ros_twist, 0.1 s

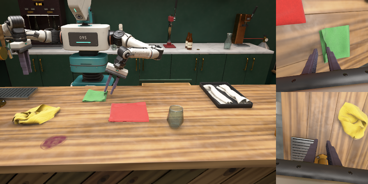R 516 -220 1112, 0 0 -100, 100 7 0, 29. L 420 207 960, 3 -39 -92, 7 -92 39, 29. Base. Camera 1569 420 1463, -91 -2 -40, -3 100 1

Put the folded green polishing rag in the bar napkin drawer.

right_twist: {linear: {x: 0.000, y: 0.000, z: 0.000}, angular: {x: 0.00, y: 0.00, z: 0.00}}
right_gripper: {position: 0.029}
left_twist: {linear: {x: -0.004, y: 0.013, z: 0.064}, angular: {x: 0.32, y: 0.07, z: 0.01}}
left_gripper: {position: 0.036}
cmd_vel: {linear: {x: 0.000, y: 0.000}, angular: {z: 0.00}}
